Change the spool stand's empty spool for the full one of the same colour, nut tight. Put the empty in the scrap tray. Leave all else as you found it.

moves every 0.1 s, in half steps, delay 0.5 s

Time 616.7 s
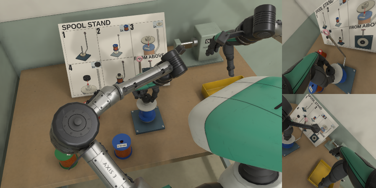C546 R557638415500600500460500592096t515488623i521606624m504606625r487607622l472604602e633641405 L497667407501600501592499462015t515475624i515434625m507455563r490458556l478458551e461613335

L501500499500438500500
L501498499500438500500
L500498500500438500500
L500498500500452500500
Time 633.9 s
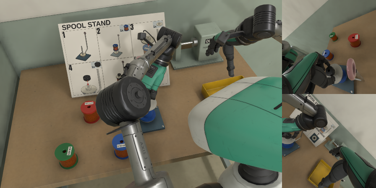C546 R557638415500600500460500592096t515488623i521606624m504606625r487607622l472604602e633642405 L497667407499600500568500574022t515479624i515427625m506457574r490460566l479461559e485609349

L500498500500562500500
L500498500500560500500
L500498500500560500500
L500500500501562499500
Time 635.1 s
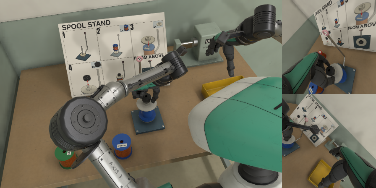C546 R557638415500600499460500592096t515488623i521606624m504606625r487607622l472604602e633642405 L497667407500600501585501447022t515479624i515427625m506457574r490460566l479461559e464604330

L499498499501562499500
L499498499500562500500
L499500499500562500500
L500500500500560500500
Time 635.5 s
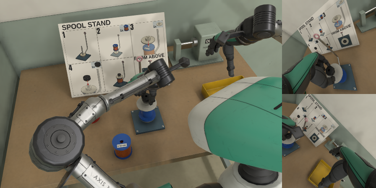C546 R557638415500600500460500592096t515488623i521606624m504606625r487607622l472604602e633642405 L497667407501600501552501415022t515479624i515427625m506457574r490460566l479461559e454609322

L500500500500560500500
L500500500501562499500
L497500500501564499500
L497498500500562500500
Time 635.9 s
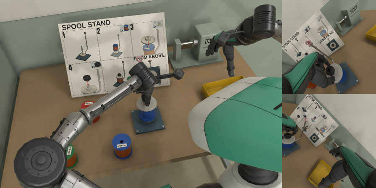C546 R557638415500600500460500592096t515488623i521606624m504606625r487607622l472604602e633642405 L497667407501600501508501400022t515479624i515427625m506457574r490460566l479461559e445617315

L500498500500554500500
L500500500500532500500
hold
L501500499
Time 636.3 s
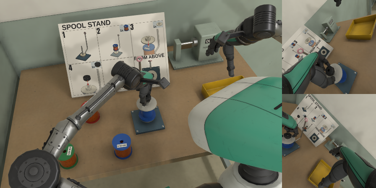C546 R557638415500600500460500592096t515488623i521606624m504606625r487607622l472604602e633642405 L497667407502600501463501407022t515479624i515427625m506457574r490460566l479461559e441625313

hold
hold
hold
hold
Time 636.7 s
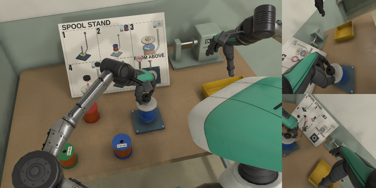C546 R557638415500600500460500592096t515488623i521606624m504606625r487607622l472604602e633642405 L496667407502600500436501423022t515479624i515427625m506457574r490460566l479461559e440631316

L501498499t500496500i500503500
Lt500495500i500504500
Li500504500
Lt500496500i500504500
Lt500501500i500504500
Lt500498499i500502499
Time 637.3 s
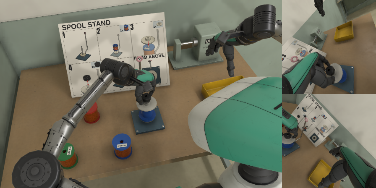C546 R557638415500600500460500592096t515488623i521606624m504606625r487607622l472604602e633642405 L497667407502600500436501423022t515479624i515427625m506457574r490460566l479461559e440631316

Lt501493498i501506498m500500499r500500498l500500499
Lt501489497i501510497m500500497r500500497l501500497
Lt501489498i501510498
Lm500500497r500500497l501499497
Lm500500497r500500497
Lm500500497l500500498
Lm500500497r500500497l500500498
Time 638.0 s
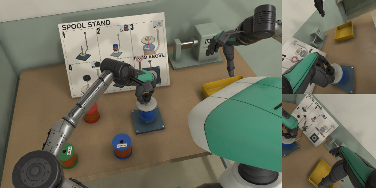C546 R557638415500600500460500592096t515488623i521606624m504606625r487607622l472604602e633642405 L497667407502600500436501423015t515474624i515432625m506457573r490460565l479461559e440631316

hold
Lm500500497r499499497l500499498
hold
hold
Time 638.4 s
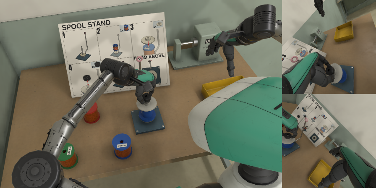C546 R557638415500600500460500592096t515488623i521606624m504606625r487607622l472604602e633642405 L497667407502600500436501423014t515473624i515432625m506457569r491460561l479460555e440631316

L500500500500492500500m500499498r500499499l500499498
L500500500500464500500
L500500500500436500500
L500500500500426500500m500499499r500499499
